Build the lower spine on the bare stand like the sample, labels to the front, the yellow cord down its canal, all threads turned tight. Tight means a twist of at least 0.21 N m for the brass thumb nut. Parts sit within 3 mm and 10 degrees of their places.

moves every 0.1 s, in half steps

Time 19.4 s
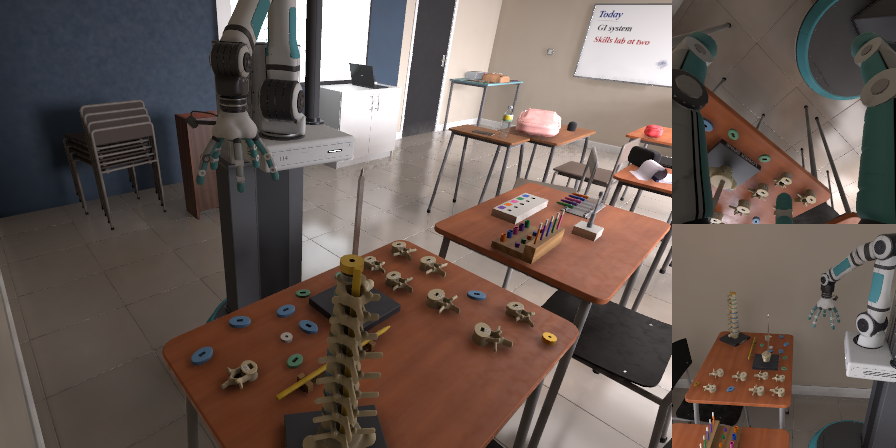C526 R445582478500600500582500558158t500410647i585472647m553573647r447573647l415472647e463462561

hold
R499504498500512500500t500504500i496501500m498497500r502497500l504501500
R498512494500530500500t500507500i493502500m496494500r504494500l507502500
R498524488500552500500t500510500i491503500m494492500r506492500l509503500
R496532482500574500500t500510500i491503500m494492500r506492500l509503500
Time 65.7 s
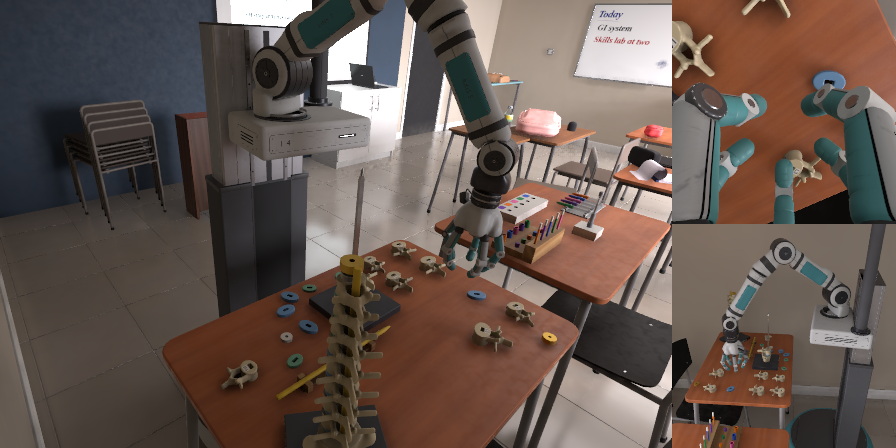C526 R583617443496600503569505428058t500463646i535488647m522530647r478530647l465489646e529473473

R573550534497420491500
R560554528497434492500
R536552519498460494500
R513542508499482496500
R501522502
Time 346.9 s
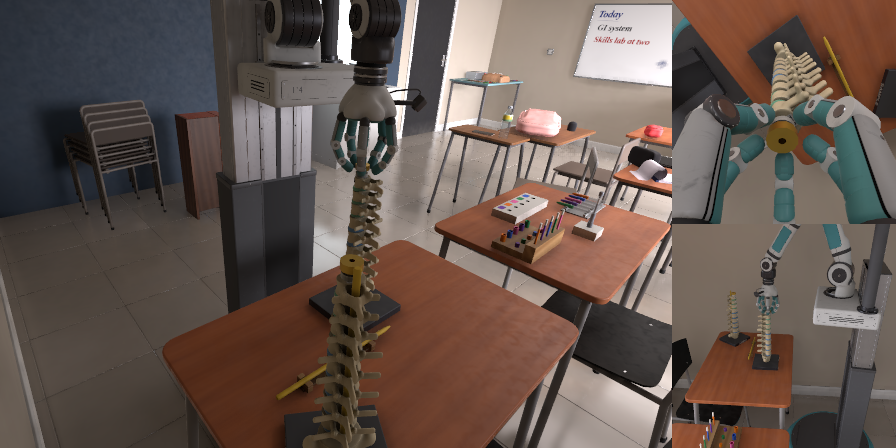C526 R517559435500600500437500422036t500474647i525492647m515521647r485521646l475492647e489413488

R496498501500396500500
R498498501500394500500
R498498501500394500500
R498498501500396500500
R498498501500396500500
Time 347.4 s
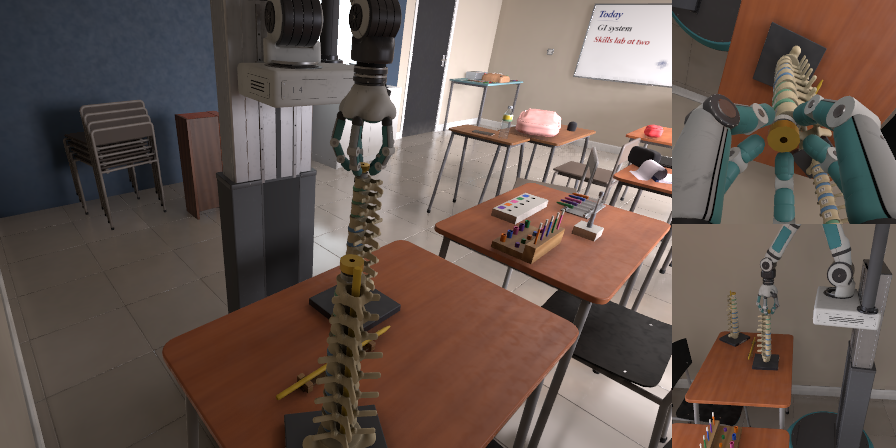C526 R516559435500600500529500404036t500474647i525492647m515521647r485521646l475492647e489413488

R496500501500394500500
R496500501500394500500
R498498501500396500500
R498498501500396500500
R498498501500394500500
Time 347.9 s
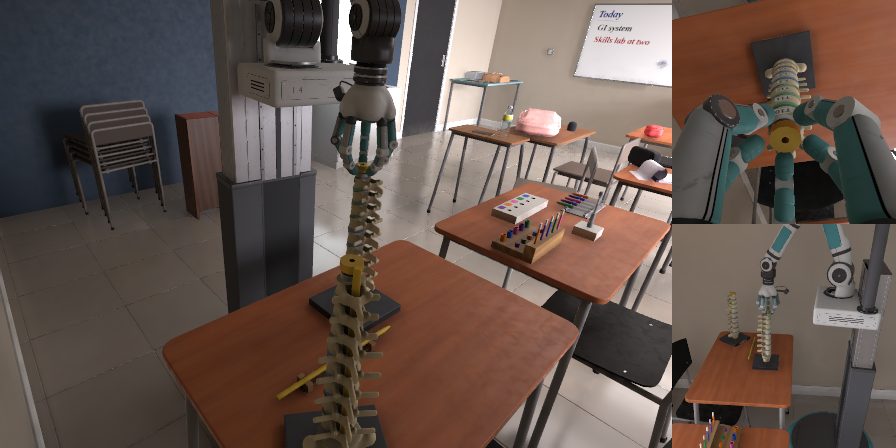C526 R516559435500600500596500471036t500474647i525492647m515521647r485521646l475492647e489413488

R498500501500394500500
R498498501500394500500
R498498501500396500500
R496498501500396500500
R497500503500394500500
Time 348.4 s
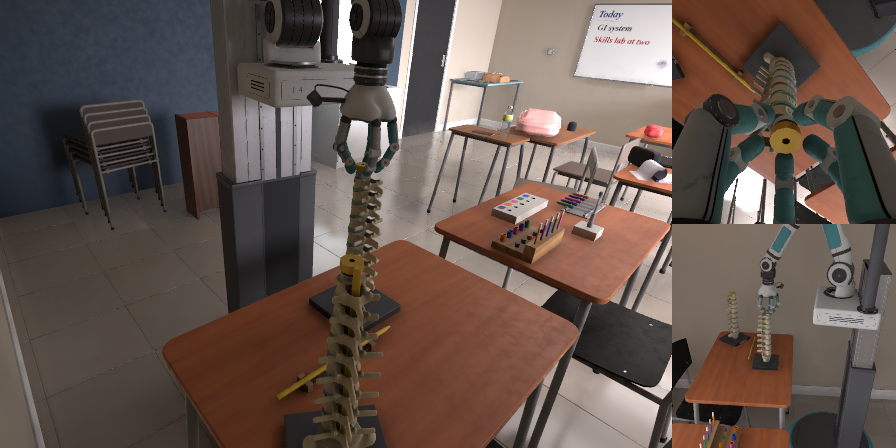C526 R516559435500600500578500563036t500474647i525492647m515521647r485521646l475492647e489413488

R499498503500394500500t500502500i498501500m499499500r501499500l502501500
R498498501500396500500t500506500i495502500m497496500r502496500l505502500
R498498501499398498500i494502500
R496500501499430498500t500506500i494502500m497496500r503496500l505502500
R496498501500472500500t500505500i495501500m497496500r503496500l505502500
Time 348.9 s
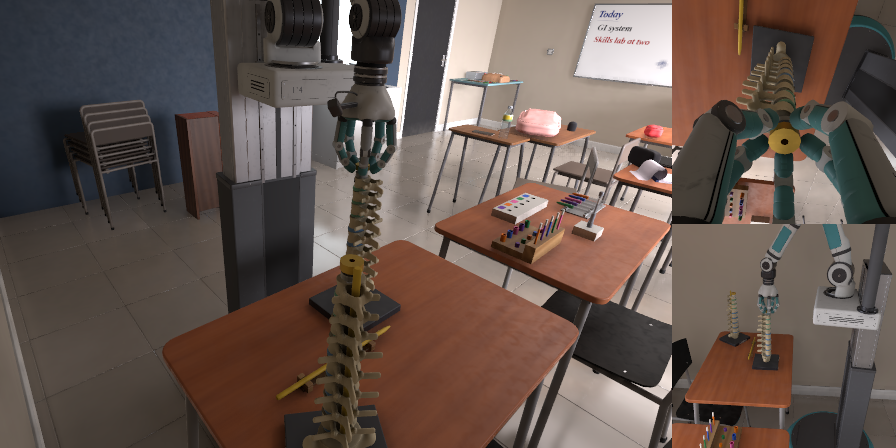C526 R516559435500600500501500600027t500480647i520494647m513517647r487518647l480493647e489413488

Rm497496500r503496500
R498498501500502500500t500503498i495501497m498497498r502497498l504501497
R498500501500536500500t500506496i491503494m495493495r505494495l509503494
R498500501500578500500t500504497i493502496m496495496r503495496l507502496
R498498501500600500500t500505497i493502496m495495496
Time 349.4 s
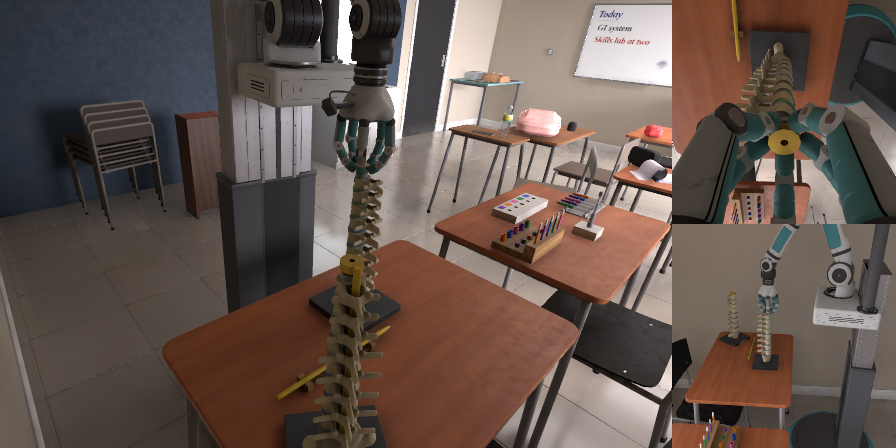C526 R516559435500600500526500597023t500482646i518494646m512515646r489517646l481494646e489414488

R498498501500604500500t500506497i491503495m493493495r504493496l509502496
R498498501500604500500t500508496i489504494m492492494r505491495l511503494
R498498501500606500500i488504494m492491494l512503494
R498498501500606500500r505491495
R497496499500606500500
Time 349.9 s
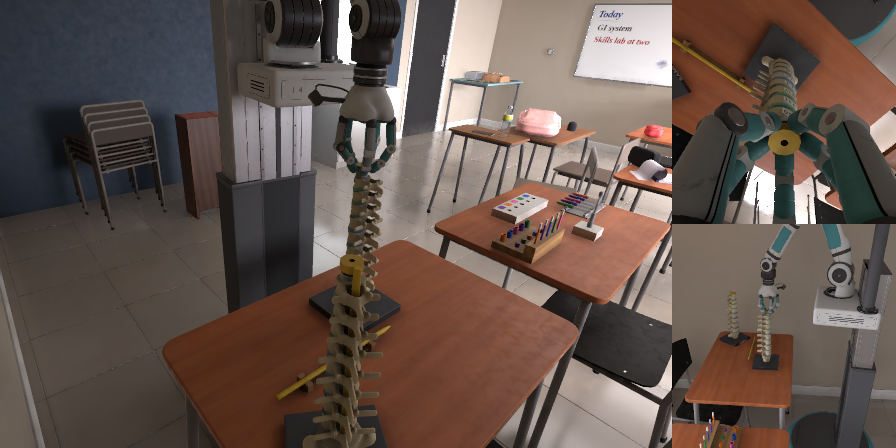C526 R516559435500600500594500533022t500482646i518495646m512515646r489516646l482494646e489414488

R499496498500606500500
R499498498498606501500
R497498499498604501500
R497496499499604498500
R497496499499606498500m491492494r505491495
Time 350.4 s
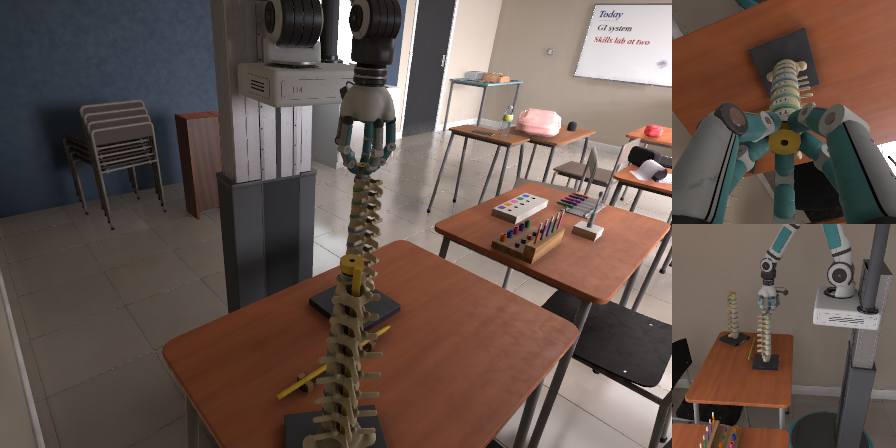C526 R516559435500600500580500440022t500482646i518494646m512515646r489516646l482494646e489413488

R497498499500606500500
R497498499500606500500
R497496497500606500500
R497496497500606500500
R497498497500604500500
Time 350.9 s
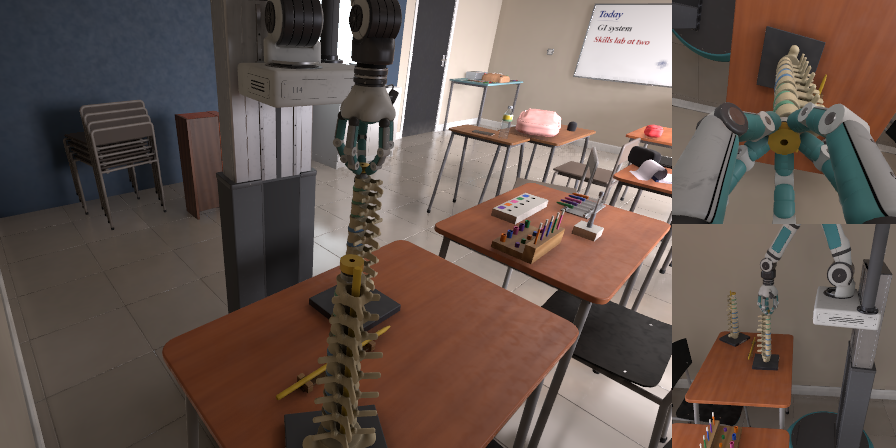C526 R517559435500600501494501400022t500482646i518494646m512515646r489516646l482493646e489414488

R497498499498604501500
R496496499498606501500
R496496499500606500500
R496498499500606500500
R496498499500606500500
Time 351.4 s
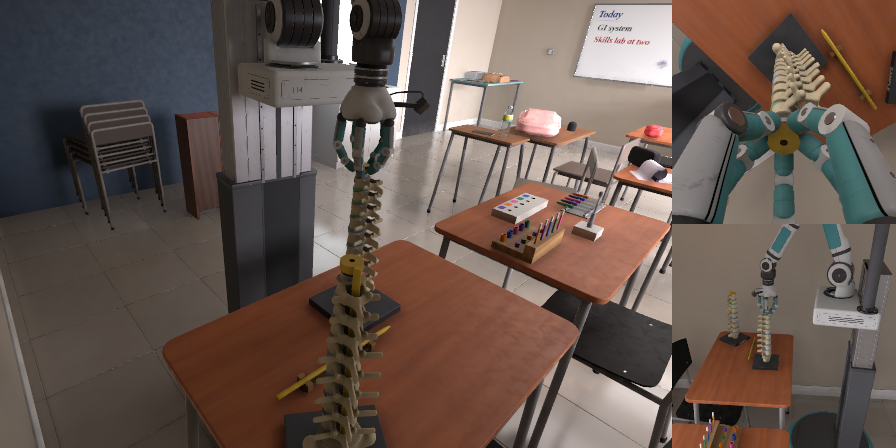C526 R517559435500600500414500449022t500482646i518494646m512515646r489516646l482493646e489414488

R496498499500604500500
R496498499500604500500
R496496499498606501500
R496496499498606501500i489504494m491493495r505491495l511505494
R496498501500606500500
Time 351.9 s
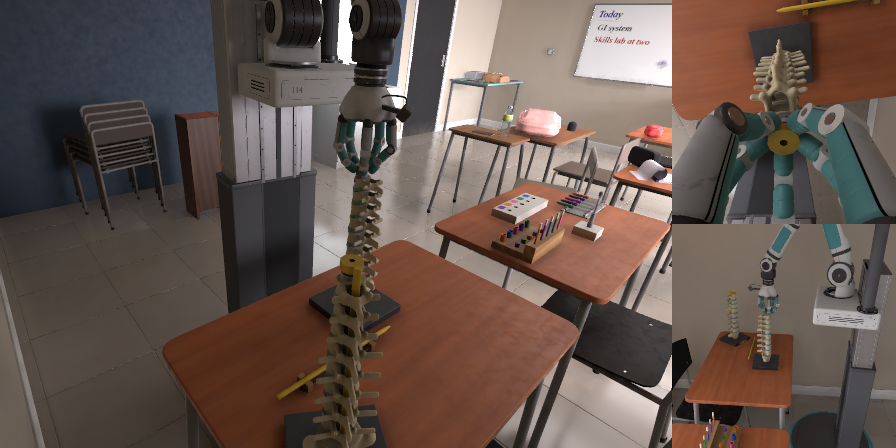C526 R517559435500600500410500543022t500482646i517495646m511515646r488516646l481493646e489414488

R496498501500592500500
R496498501500554500500
hold
Rt500506497i492502496m494494496r504493496l509504495
Rt500505497m494495496r504494497l508504496
Rt500503499i495501498m496497498r503496498l505502498
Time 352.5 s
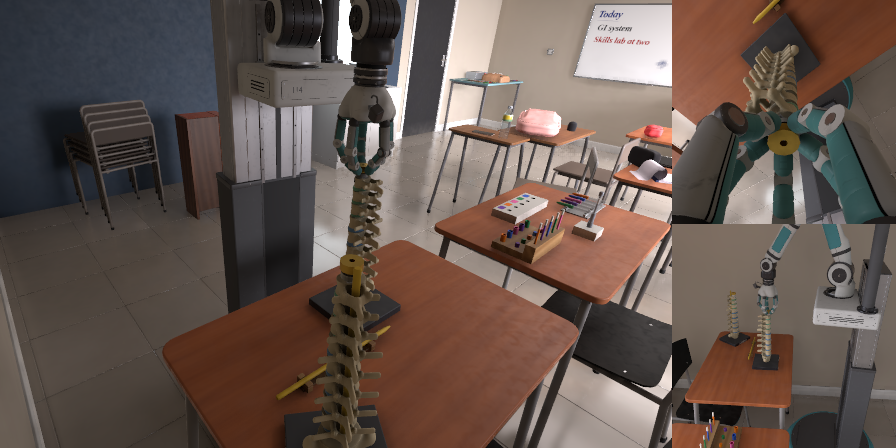C526 R516559435500600500436500577023t500482646i518495646m511516646r488516646l481494647e489414488

Rt500501500i499500500m499499500r501499500l502501500
Rt500499500i501500500m500501500r500500499l500500499
Rr500500499l500500499
R496498501t500499499m500501499r500501499l499500499
Ri501500500m501501500r499501500l499500500
Rt500496500i504499500m502503500r498503500l497499500
R498498501t500494500i506498500m503504500r497505500l494498500
Ri505498500l496499500
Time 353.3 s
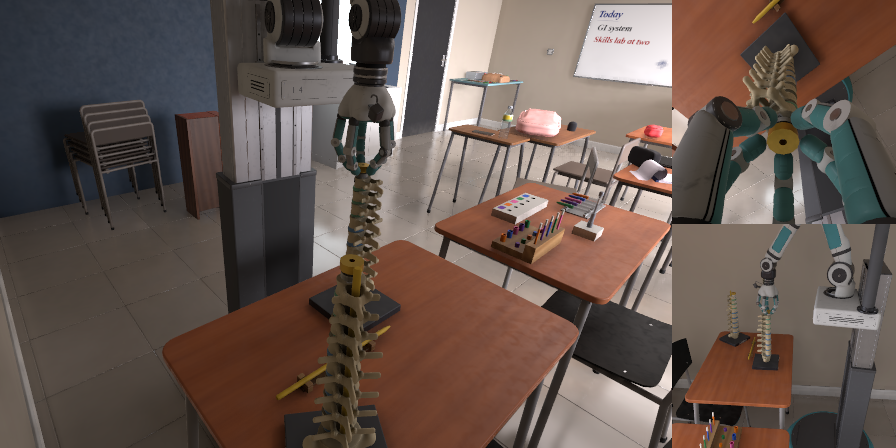C526 R516559435500600500436500577033t500476646i523493647m514520646r485520646l476492646e489413488

Rm502502500r499502501
hold
Ri501499500
R498498501500488500500
R498498501500448500500
R498500501500412500500
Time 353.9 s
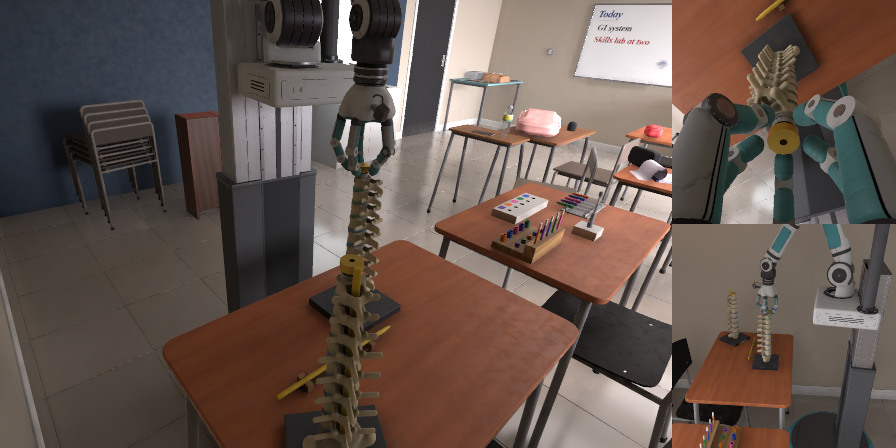C526 R516559435500600500425500566036t500474646i525492647m515521646r484521647l475492646e489413488

R496500501500396500500
R496498501500394500500
R498498501500396500500
R498498501500396500500
R498498501502394499500
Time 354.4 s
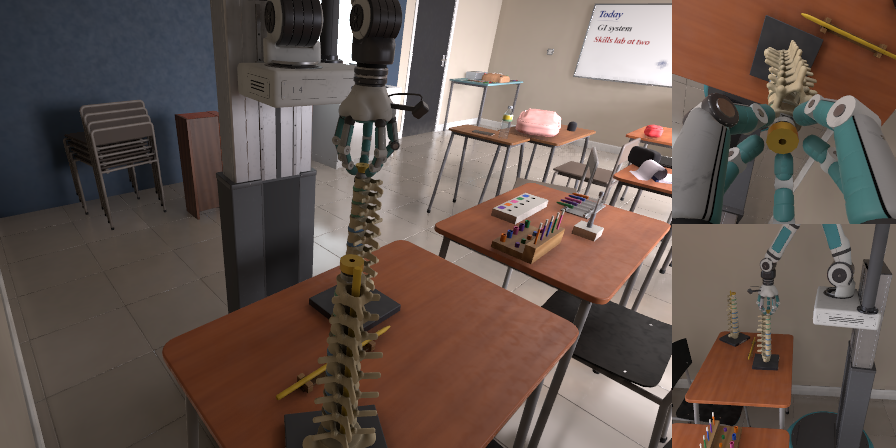C526 R516559435500600500403499475036t500474646i525492647m515521646r484521647l474492646e489414488

R496498501502394499500
R496500501499394498500
R498500501499394498500
R498498501500394500500
R498498501500396500500
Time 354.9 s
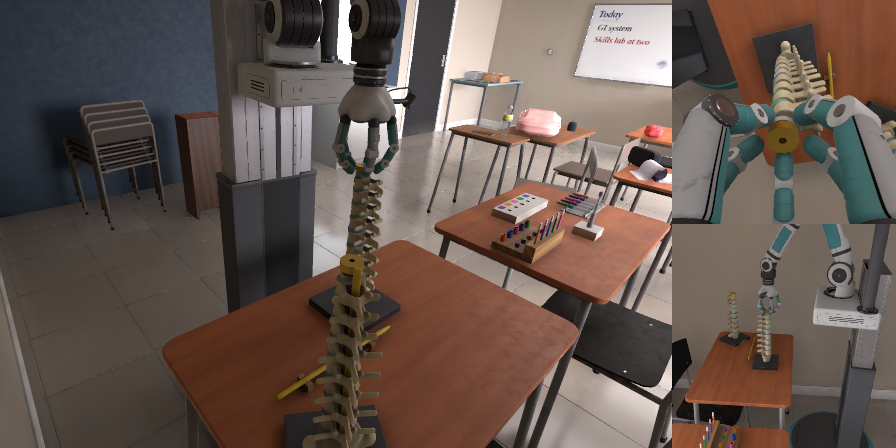C526 R516559435500600500468500405036t500474646i525492647m515521646r484521647l474492646e489414488

R498498501500396500500
R498498501500394500500
R498498501500394500500
R496500501500394500500
R496500501500394500500
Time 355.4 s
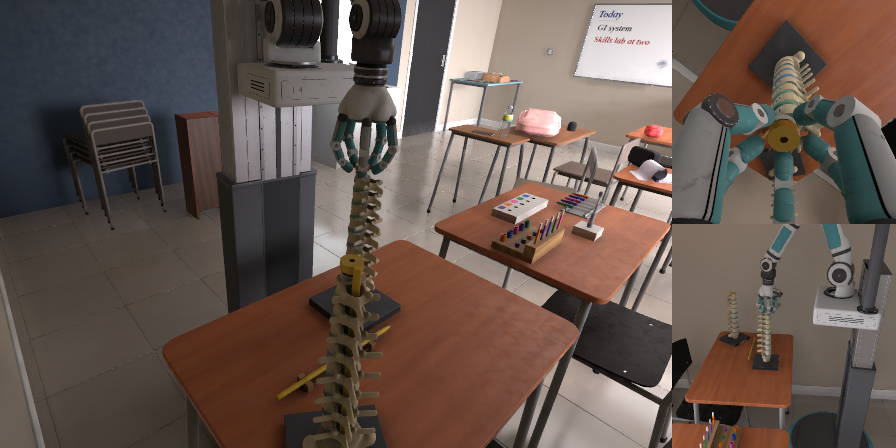C526 R516559435500600500561500421036t500474646i525492647m515521646r484521647l474492646e489414488

R498498501500396500500
R498498501500396500500
R498498501500394500500
R498500501500394500500
R498498501500394500500
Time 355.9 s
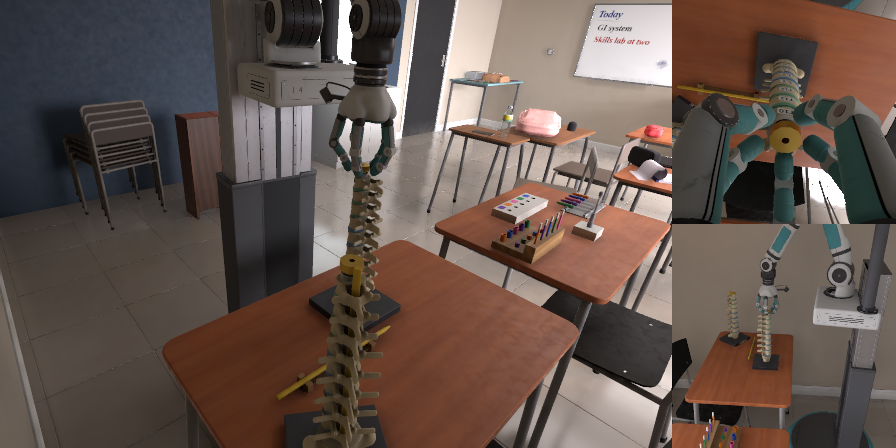C526 R516559435500600500600500506036t500474646i525492647m515521646r484521647l474492646e489414488

R496498501500394500500
R496498501500396500500
R499500503500396500500
R498498501500394500500i499500500r501499500l501500500
R498498501500394500500t500504500i495501500m498497500r503496500l504501500
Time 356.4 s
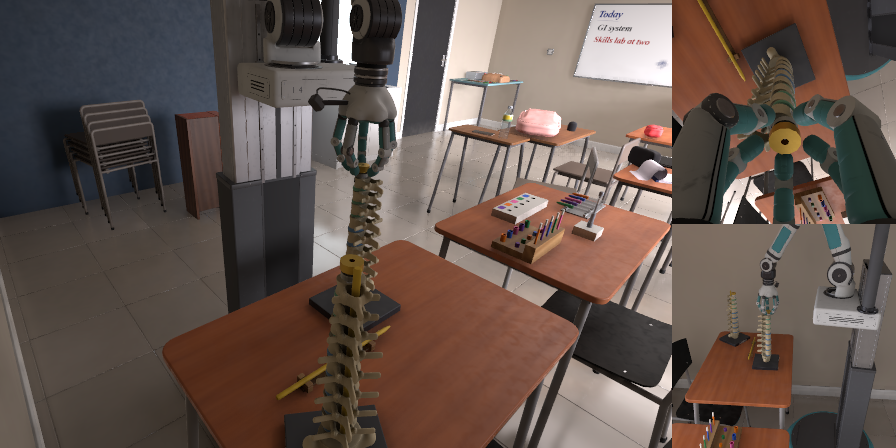C526 R516559435500600500550500586036t500474646i525492647m515521646r484521647l475492646e489414488

R498498501500396500500t500507500i495502500l507502500
R496500501500422500500t500504500i495502500m497496500r503496500l505502500
R496498501499464498500t500504500i495502500m497496500r503495500l505502500
Rt500504500i495502500m497496500r503496500l504502500
R498498501500500500500t500501500i499500499m500499500r501498499l501501499
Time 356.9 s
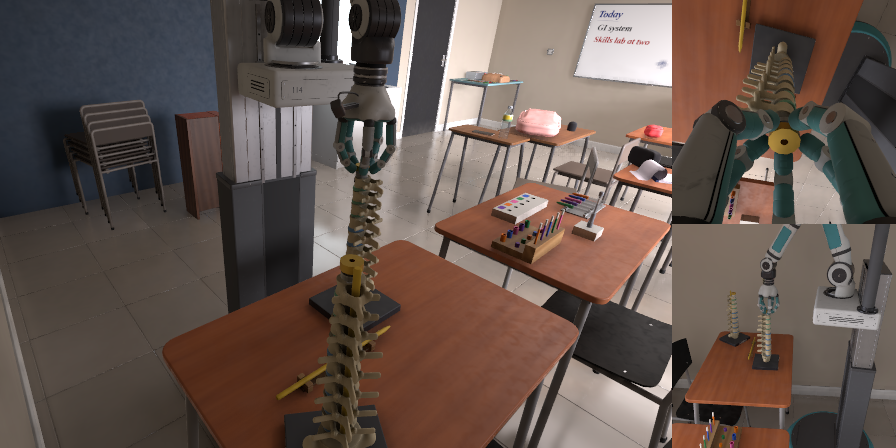C526 R516559435500600500498500600024t500481646i519494647m512517647r487517648l480493647e489413488

R498500501500528500500t500502498i495502496m497496497r504495496l506502496
R498500501500570500500t500505497i490503494m494492495r507491494l510503494
R496500501500596500500t500504498i491503496m495494496r505493496l508502496
R498498501500604500500t500504498i492504496m494495496r505493496l508502496
R498498501500606500500t500505498i490504495m493494495r506491495l510503495
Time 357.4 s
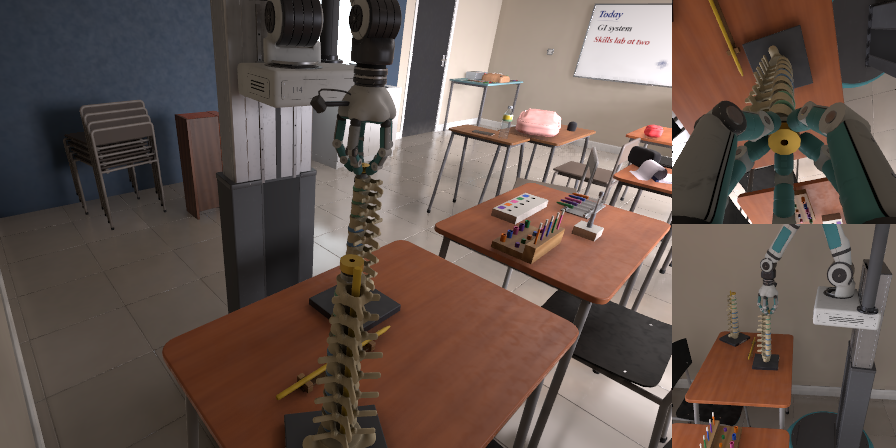C526 R516559435500600500556500583022t500482645i518493646m512515646r488516646l481494646e489414488

R498498501500606500500t500506497i489505494m493493495r507490494l511503495
R498498501500606500500
R497498499500606500500
R497498499500604500500m492493495
R498498501500604500500r506490494
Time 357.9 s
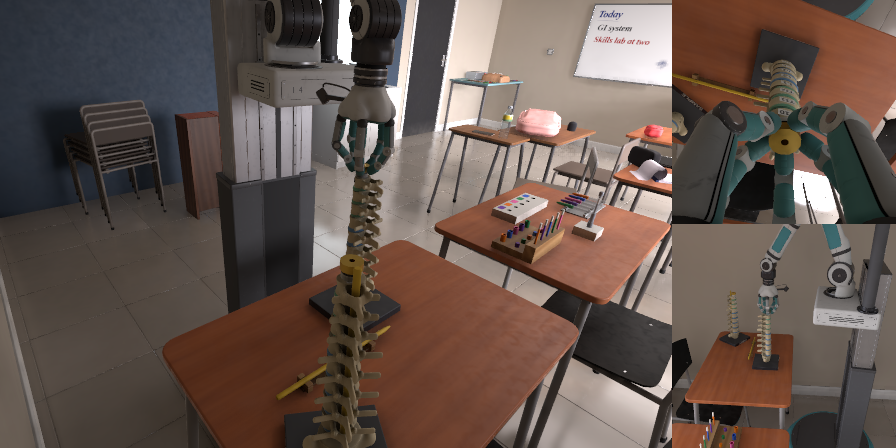C526 R516559435500600500600500499022t500482645i518494646m512515646r489516646l482494646e489414488

R497498499500606500500
R497498499500606500500
R497498499500606500500
R497498499500606500500
R497498499498606501500
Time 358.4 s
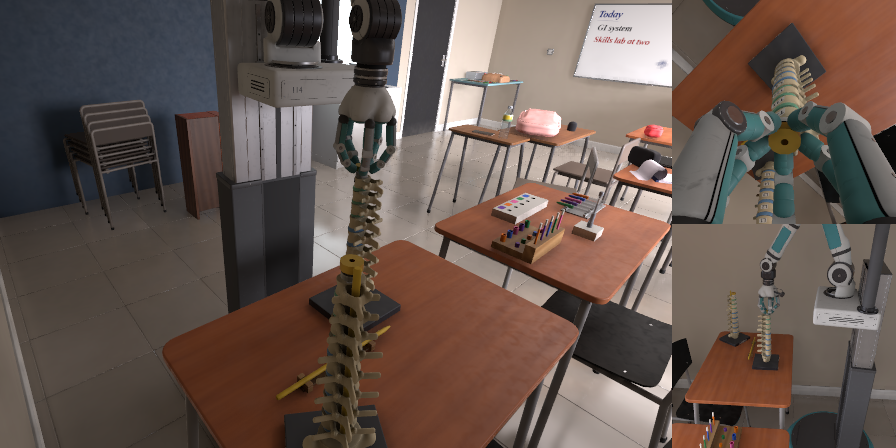C526 R516559435500600501555501416022t500482645i518494646m512515646r489515646l482494646e489414488

R497498499498606501500
R497498499499604498500
R497498499499604498500
R497498499500606500500
R497498499500606500500
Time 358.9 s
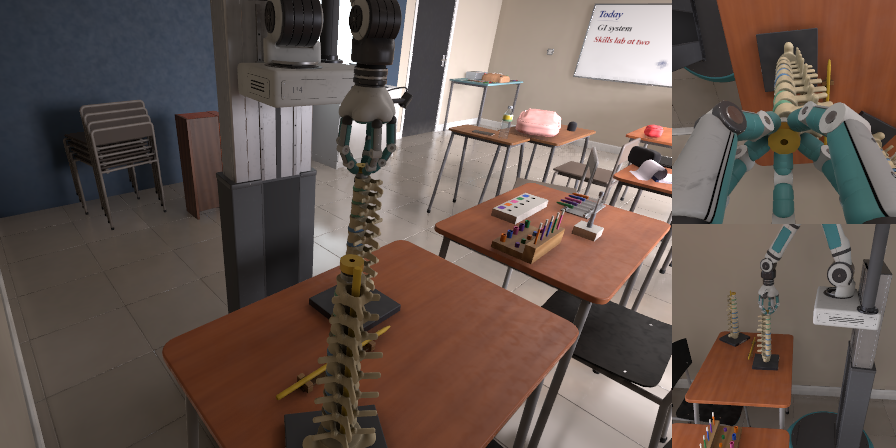C526 R517559435500600500461500408022t500482645i518494646m512515646r488515646l482494646e489414488

R497498499500606500500i489505494r506492495l511502494
R496498499500606500500
R496498499500606500500
R496498499498606501500
R496498499498604501500
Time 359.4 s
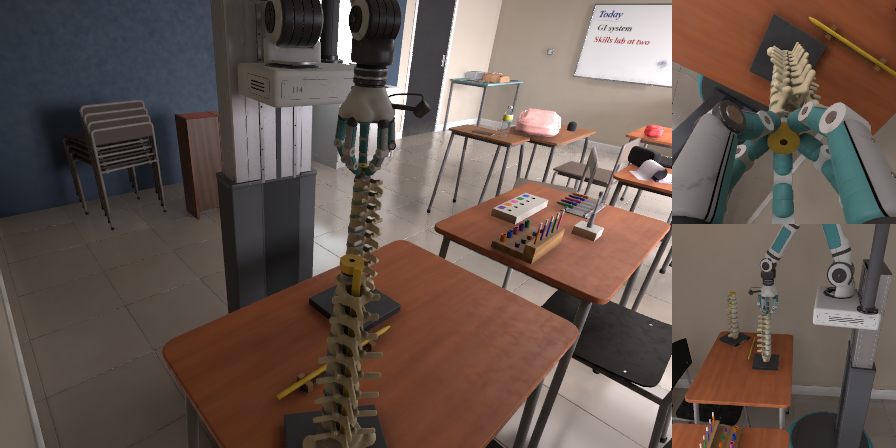C526 R517559435500600500402500482021t500482645i518494646m511515645r488515646l481493646e489414488

R496498499500604500500
R496498499500606500500
R496498499500606500500
R496498501500598500500
R496498501500562500500
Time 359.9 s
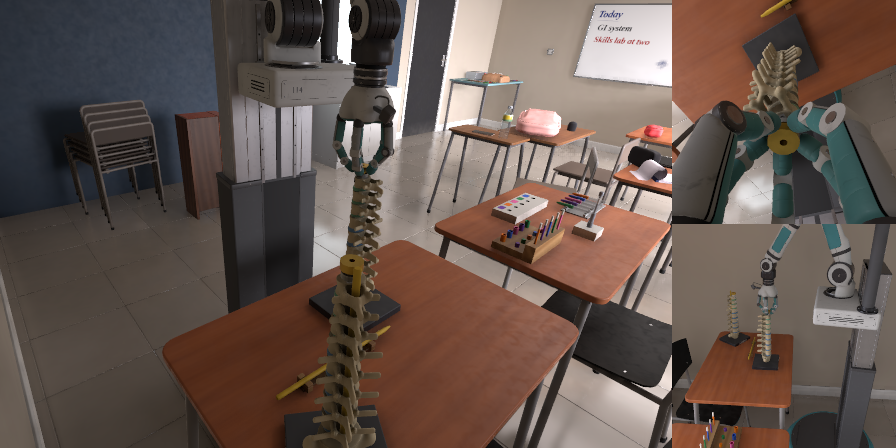C526 R516559435500600500428500570022t500482645i518494646m511515645r487515646l481493646e489414488

Rm494493495r508492494l512504494
R498498501500504500500t500505497i491504495m495495496r507494495l510504495
Rt500506497i490504495m494494496r507493495l511504494
Rt500503498i493503496m496496497r505495497l508502496
Rt500502499i495502498m497496498r504496498l506501498
Rt500501499i498501499m499499499r501498499l502501499
R496496501t500500499i500500499m500501500r500500499l499500500
Rt500499500i501500500r500501500
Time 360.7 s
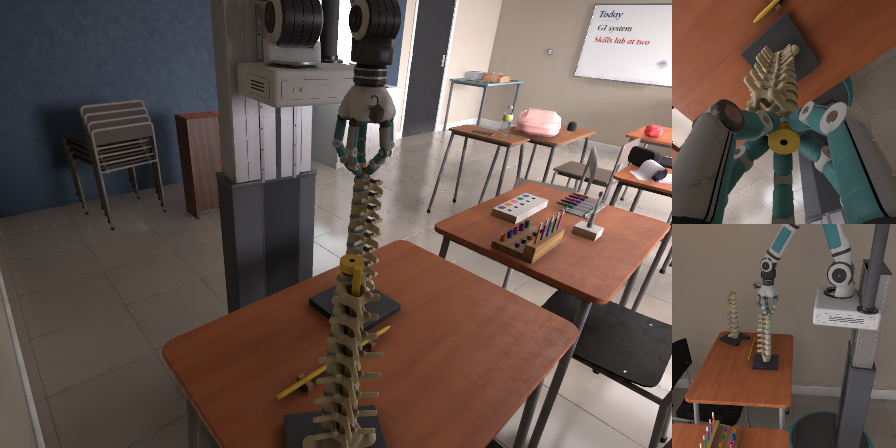C526 R517559435500600500436500577025t500481645i519494646m512517646r487517647l480493647e489414488

Rm500501500r500501500
Rt500499500i501500500m501501500r500501500l499500500
Rt500497500i503499500m502502500r498503500l497499500
Rt500496500i503499500m502503500l496499500
Ri504499500r498503500
Rt500497501i503499500m502502500
Rt500498501
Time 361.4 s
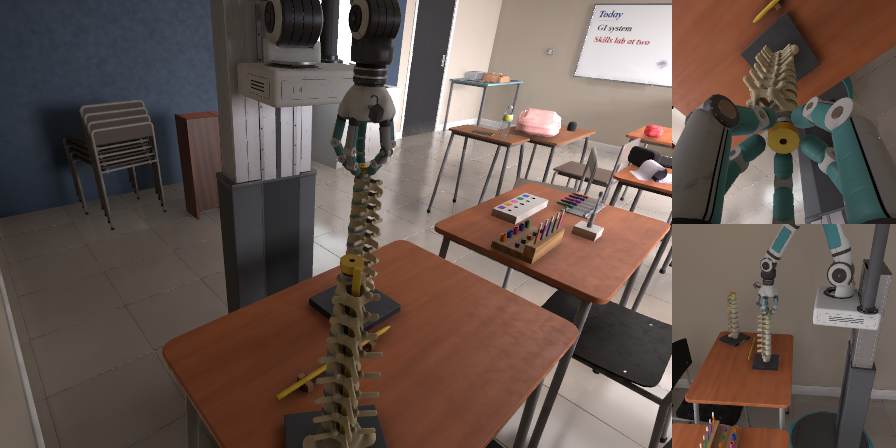C526 R516559435500600500436500577034t500476646i524492646m514520646r484520647l476492647e489414488

R498500501t500498501m501501501r500501500l499500500
R498500501500492500500
R498500501500456500500i501500500r500501500
R498498501500416500500t500499500
R498498501500396500500
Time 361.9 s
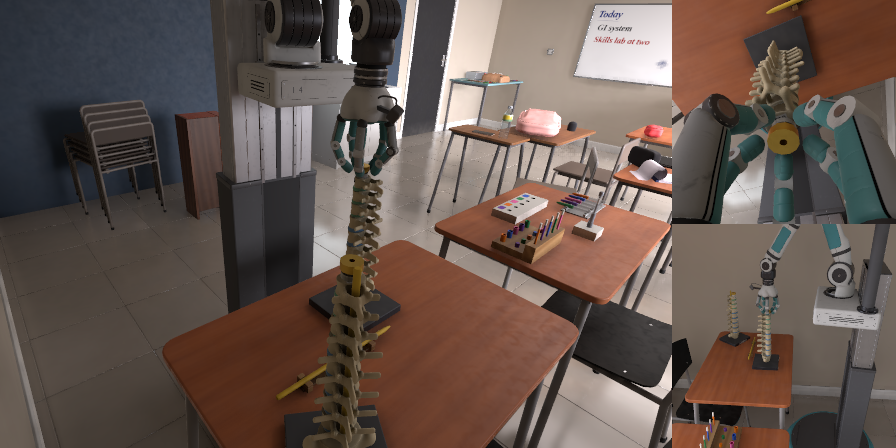C526 R517559435500600500410500544036t500474646i525492646m515521647r484521647l475492647e489414488

R496498501499392498500
R496498501499394498500
R496498501500394500500
R498500501500392500500
R498500501500392500500
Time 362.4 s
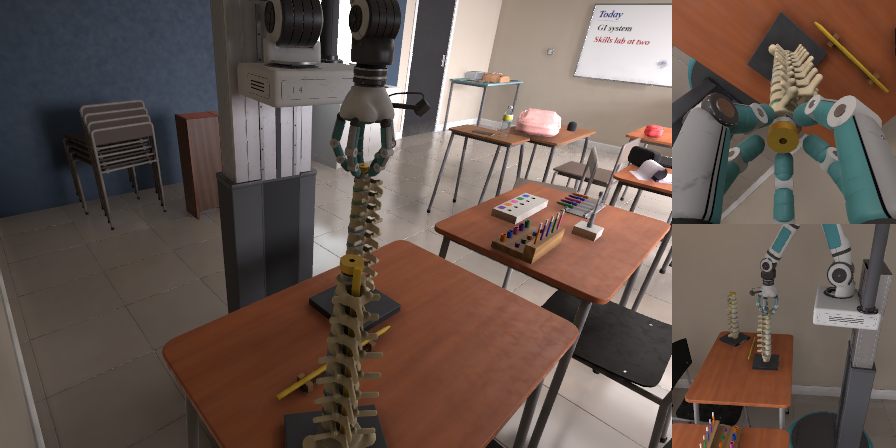C526 R516559435500600500414500448037t500474646i525492646m515521647r484521647l475492647e489414488

R498498501500394500500
R498498501500394500500
R498498501500392500500
R498498501500392500500
R498498501500392500500
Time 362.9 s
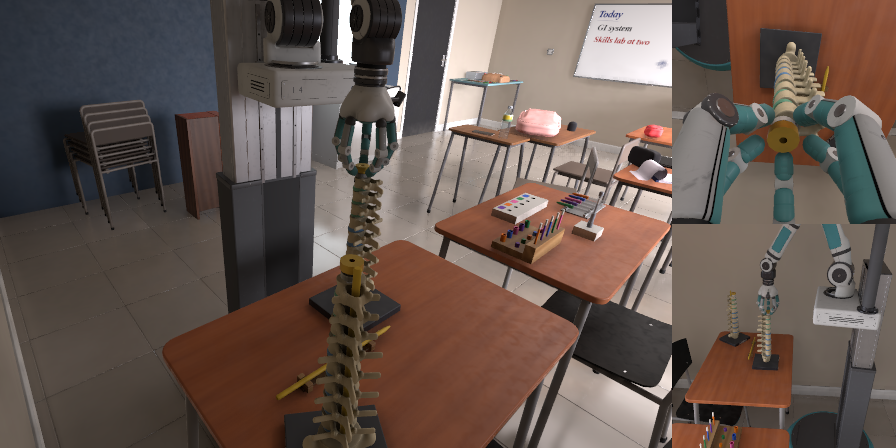C526 R516559435500600500497500400037t500474646i525492646m515521647r484521647l475492647e489414488

R496500501500394500500
R496500501502394499500
R498498501502392499500
R498498501500392500500
R498498501500394500500
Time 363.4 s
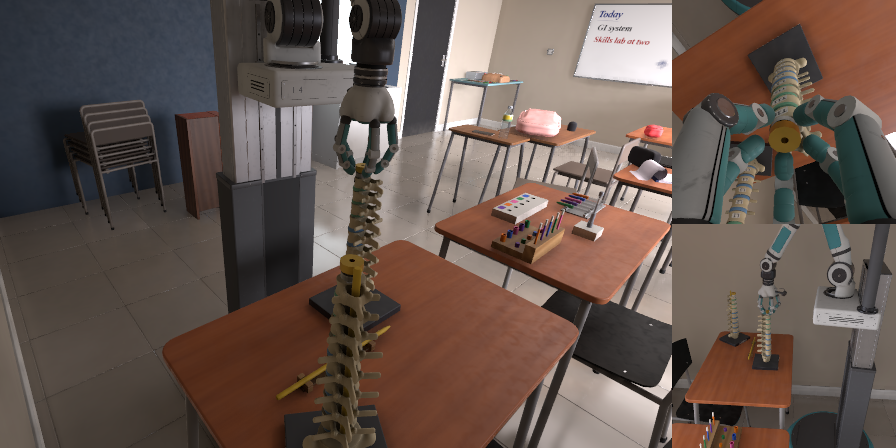C526 R516559435500600500582500443037t500474646i525492646m515521647r484521647l475492647e489414488

R498498501500394500500
R498498501499392498500t500502500i498500500m498498500r501498500l503501500
R496500501499392498500t500505500i495501500m496495500r504495500l506502500
R496500501500400500500t500508500i492502500m494492500r505493500l509503500
R498498501500438500500t500510500i490503500r507491500l510503500
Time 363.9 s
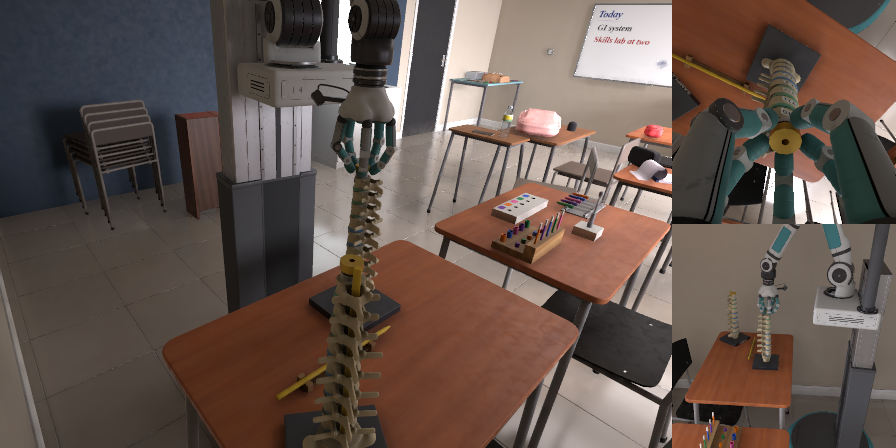C526 R516559435500600500594500533025t500479646i520493647m512517648r488517647l481494647e489414488

R498498501500478500500t500505500i495502500m500499499r503495500l506502500
Rt500501500i498501499m498495498r502498499l502501499
R496500501500506500500t500508495i487504492m491485491r508489492l513505492
R498500501500542500500t500516490i477507485m485476484r515480484l523508484
R498500501500582500500t500521486i471509479m481472477r518475478l529510478
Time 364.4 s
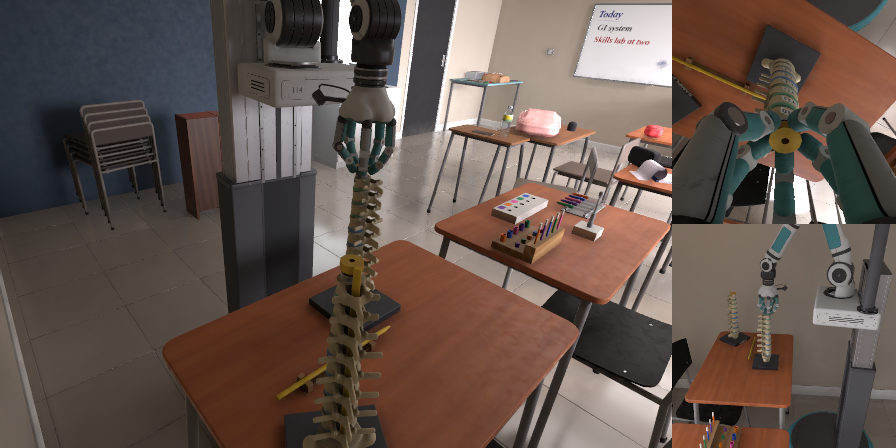C526 R517559435500600500599500517021t500482646i518494646m510516647r490515647l484494647e489414488

R496498501500602500500t500520487m482473479r517476480l528510480
R496498501500604500500l527510480
R498498501500604500500
R498496501500604500500m483473479r516477481
R498498501500604500500
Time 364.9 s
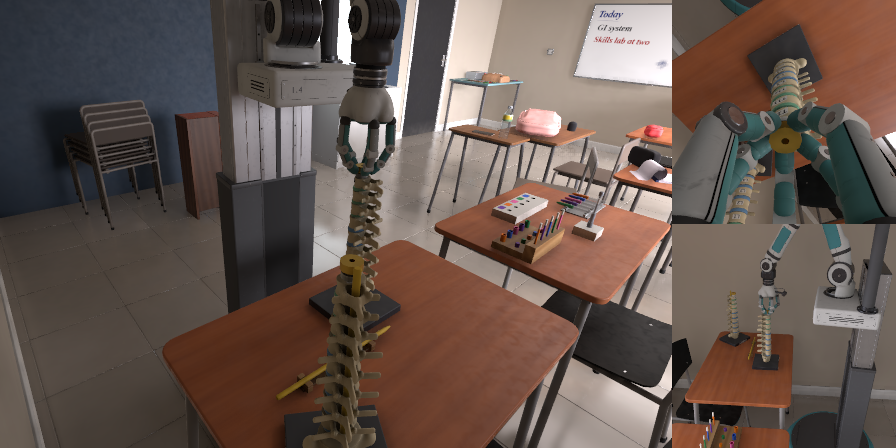C526 R516559435500600500570500428020t500482646i518494646m510516647r490514646l484494646e489414487

R498498501500604500500
R498496501500604500500
R498498501500604500500
R500498500500604500500
R500496500500606500500
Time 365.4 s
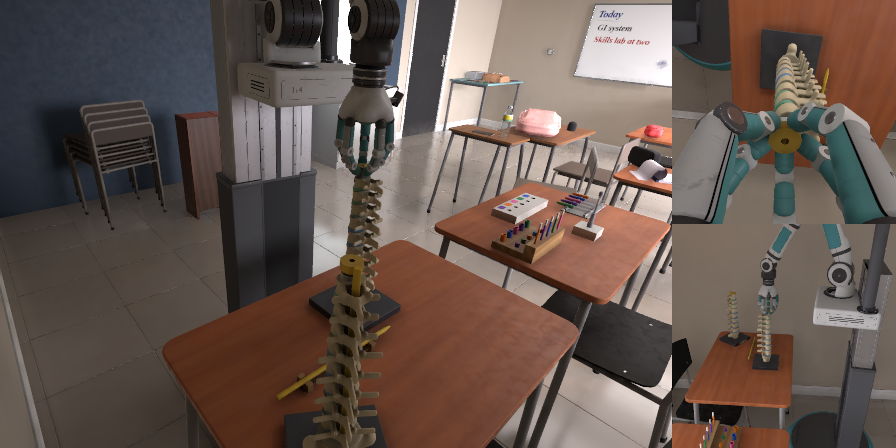C526 R516559435500600500480500402020t500482646i518494646m510516647r490514646l484494646e489414488

R499498498500606500500m484473480r515477481l526511481
R499498498500604500500
R499496498500604500500
R499498498500604500500
R499498498500604500500
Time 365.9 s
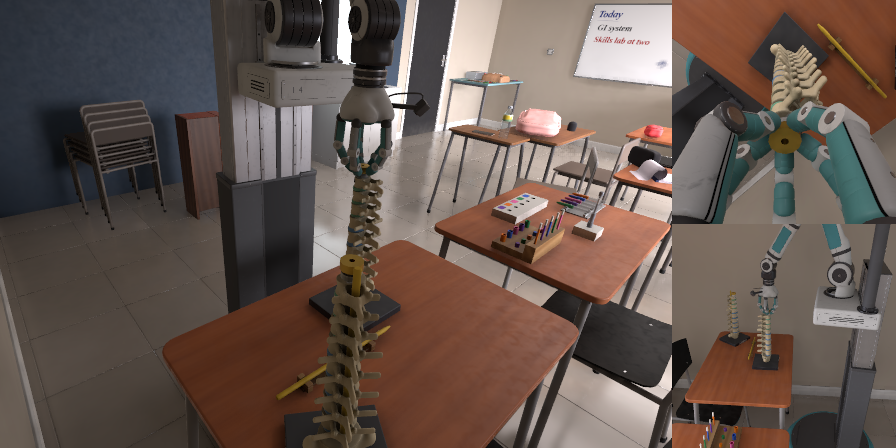C526 R516560436500600500408500461020t500482646i518494646m510516647r490514646l484494646e489414488

R499496496500604500500
R497498497500594500500
R497498497500558500500
Ri475513481m482475480r512474481l527507481
Ri476516481m481477480r510473481l529503480
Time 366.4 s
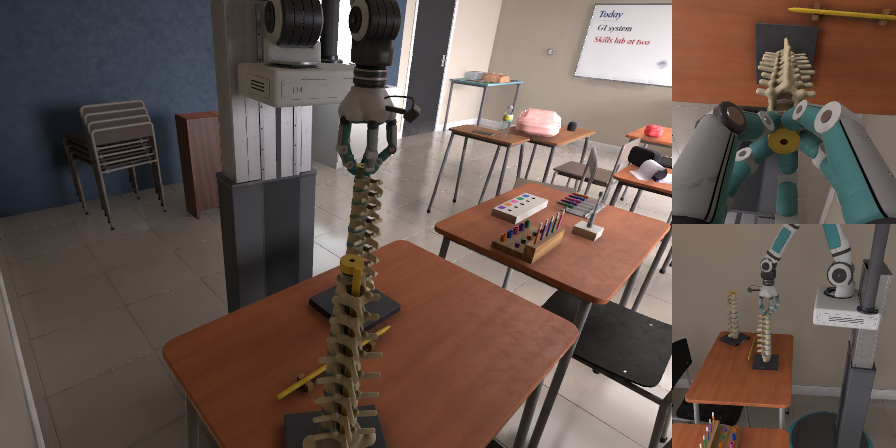C526 R516560435500600501401500515020t500482646i515490645m513513647r493516646l483498646e490414487

Ri477517482m480478480
R497496499498506501500i477518482r509472481l530502480
R497496499498528501500
R497496499500548500500i477519482m479479481r508471481l530501480
R497496499499558498500
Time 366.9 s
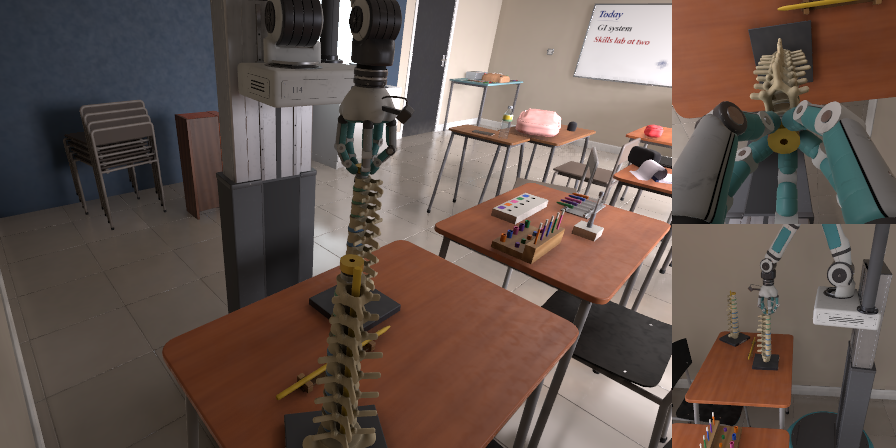C526 R516560435500600500407500538020t500482646i515490646m512513647r493516646l483498646e490414487

R497496499499556498500i478520482r507471481l531499480
R497496499500534500500i478521481m478480480r507470480
R497496499500512500500r506470481l531498480
Rt501520487i479522481r506469480l531497479
Rt501520487i479523481m477481480r505469480l532496479
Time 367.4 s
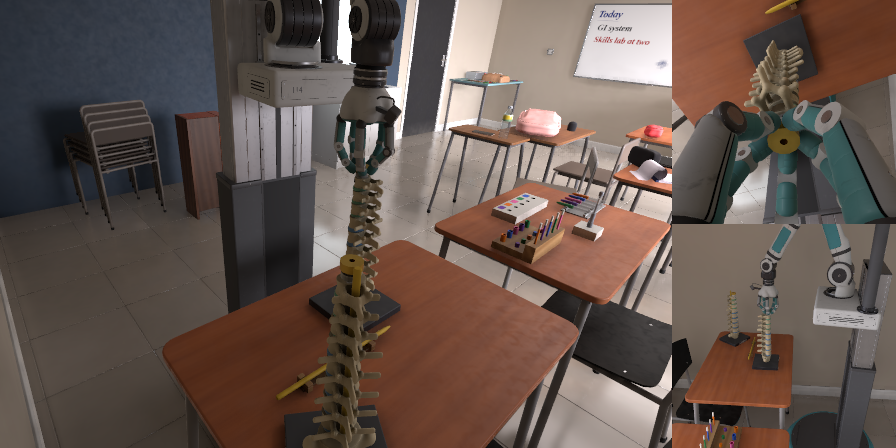C526 R516560435500600500417500556020t500482646i516491646m512513647r492516646l483497646e489414487

Rt500515491i481513486m485485487r504477487l524499486
Rt500504498i495505497m495495497r502493497l507500497
Rt500499500i500499500m501500500r501500500l500501500
Ri501500500r500501500
R497498499t500499500i501500500m500500499l500499500
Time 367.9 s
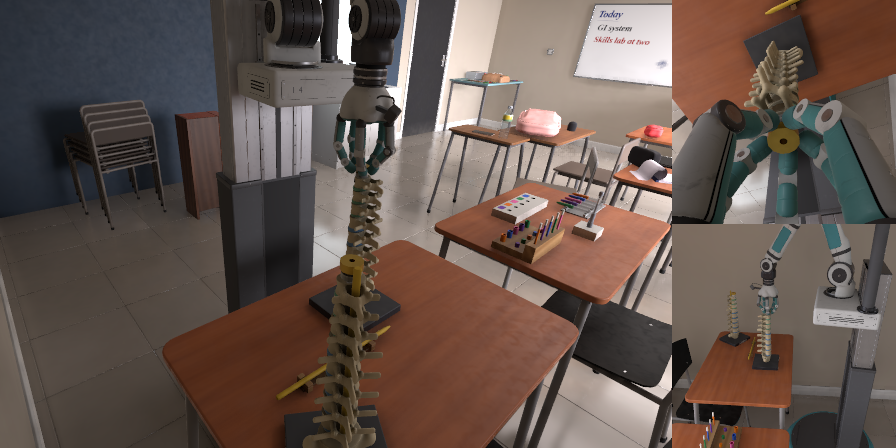C526 R516559435500600500417500556024t500480646i517489646m514514647r492519647l480498647e489414488

R497498499500502500500m500500499r500500499l500499499
Rt500497500i503500500m502502500r498501499l498498499
Rt500493500i508500500m505508500r494505499l493495499
Ri508501500m504508500r492505499l492493499
Ri507501501m502506500r493504500l495495500
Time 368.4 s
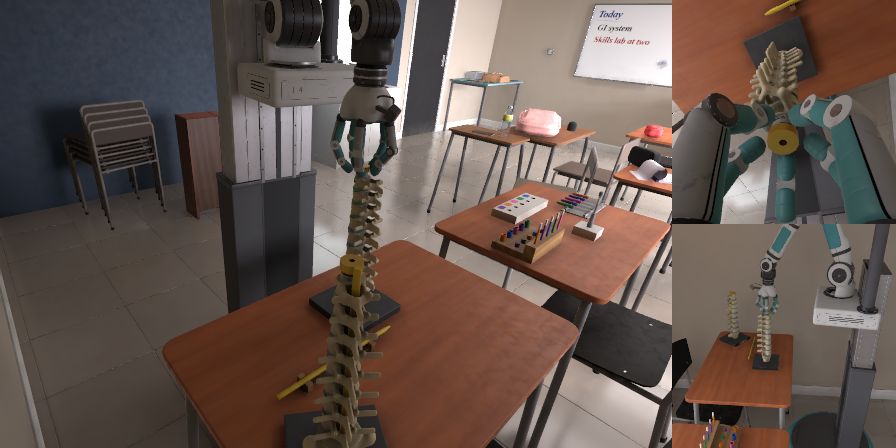C526 R516559435500600500417500556038t500473646i523490646m517521647r485523646l474492646e489414488

R497500503i504501501m500503500r497501501
hold
R498496501i501501500r500499500l501500500
R498480501r500499500
R498464501
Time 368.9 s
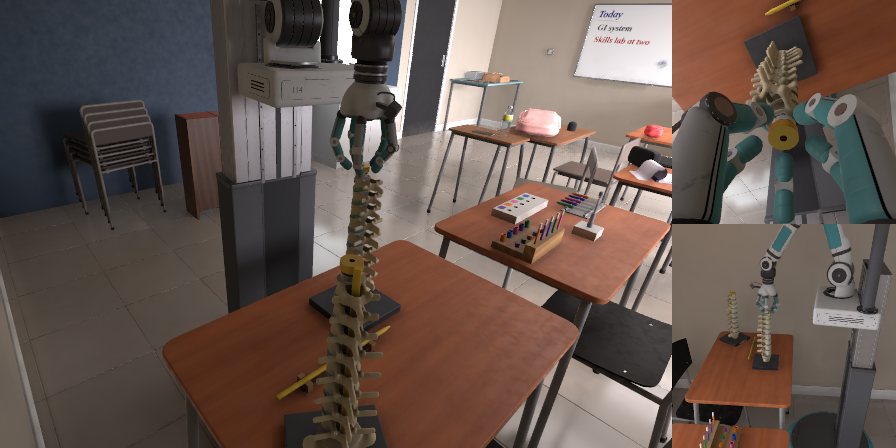C526 R517557435500600500417500556040t500472646i526491647m517523647r483523647l473491646e489413489

R497458503
R496462501
R496478501
R498492501
hold
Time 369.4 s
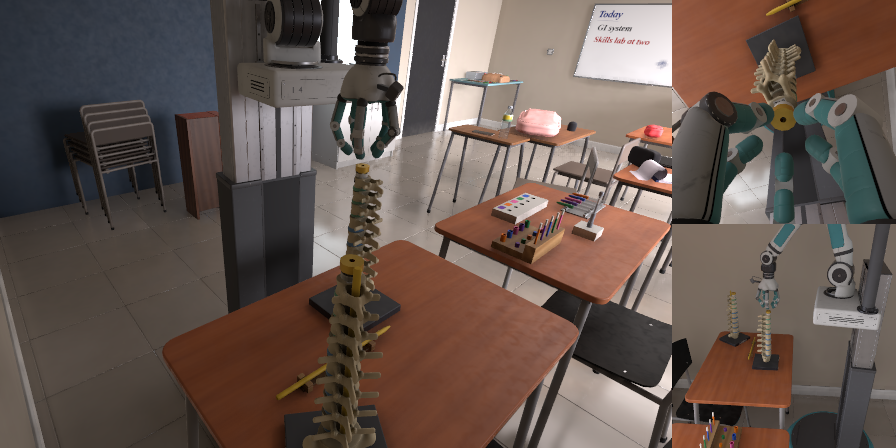C526 R516551435500600500417500556040t500472646i526491647m517523647r483523647l473491646e486411495

hold
Rt500499501i502500501m500501500l499500501
Rt500489504i515495505m506509503r494508503l485495505
Rt500472506i546485504m518525506r482525506l456486504
Rt500452503i566478493m528539503r472539503l434479494
Rt500450496i568478479m529539497r471540497l431478480
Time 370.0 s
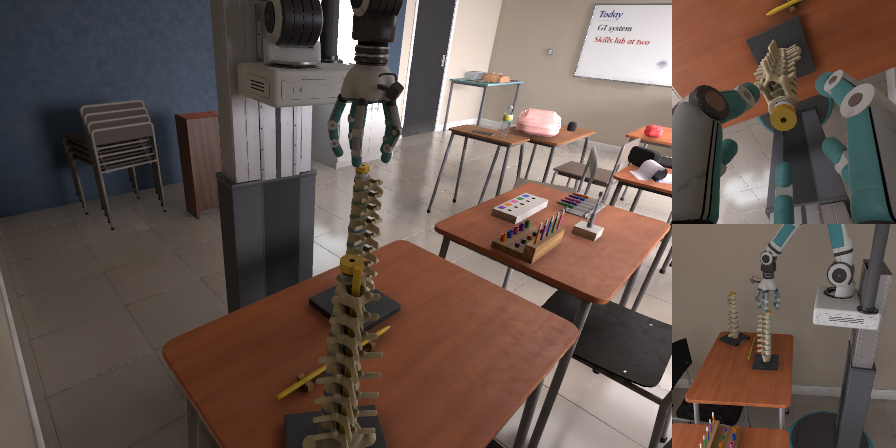C526 R516551435500600500417500556094t500445653i565479652m532544653r468544653l436479652e486411495

Rt500466494i546485479m521529494r479529494
Rt500483495m511515495l477492484
Ri510497492l491497492
hold
hold
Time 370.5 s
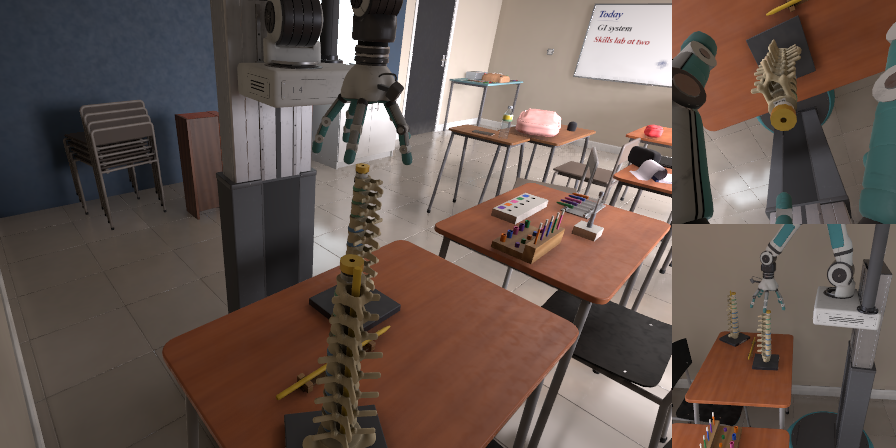C526 R516551435500600500417500556158t500410647i611464631m553572647r447573647l391465633e486411495

R494498494500496500500t500507500m499499500r501498500
R491498486500490500500t500511500m497496500r503495500
R488500479500482500500t500512500m495493500r505493500
R486500471500476500500t500510499m494492499r506492499
R480498460500468500500t500507500m494492499r506492499
